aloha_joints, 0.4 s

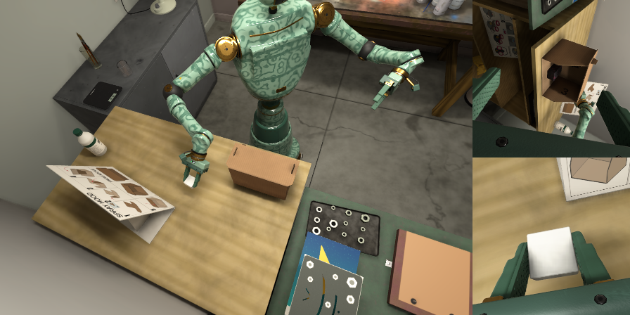R joints 41 75 -46 97 55 -85 103, 488 -603 103, 45 -59 -67, -78 -62 2, 45. L joints 35 43 -5 96 127 -98 -104, 508 266 208, 36 -81 -46, 21 -41 89, 108. Torso joints 485. Base. Camera 996 -432 1114, -47 5 -88, 34 93 -12
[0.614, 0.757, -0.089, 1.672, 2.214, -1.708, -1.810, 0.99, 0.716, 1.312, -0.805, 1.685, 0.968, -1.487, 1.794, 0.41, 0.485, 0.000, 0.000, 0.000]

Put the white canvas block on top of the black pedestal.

[0.617, 0.754, -0.092, 1.669, 2.212, -1.708, -1.810, 0.99, 0.717, 1.309, -0.805, 1.681, 0.968, -1.487, 1.792, 0.34, 0.485, -0.058, 0.052, -0.045]
